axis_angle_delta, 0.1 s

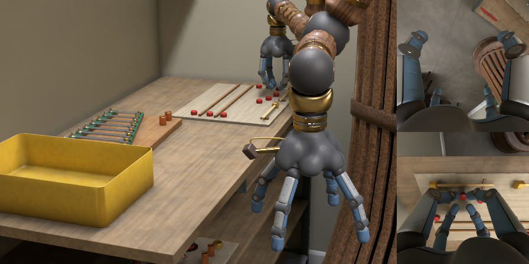R -147 -708 57, 0 0 -100, 100 -6 0, 31, tips 0 -25 179, 25 0 179, 0 25 179, -25 0 179. L 477 328 105, 0 0 -100, 44 -90 0, 195, tips 0 110 179, 110 0 179, 0 -110 179, -110 0 179. Base. Camera 1157 1236 653, -43 -85 -32, -89 46 -2

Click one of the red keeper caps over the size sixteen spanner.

right position: 0.0 -0.1 -1.3; gripper: 3.1; thumb: 0.0 0.0 0.0; index: 0.1 0.0 0.1; middle: 0.0 0.1 0.0; ring: 0.0 0.0 0.0
base: 0.0 0.0 0.0
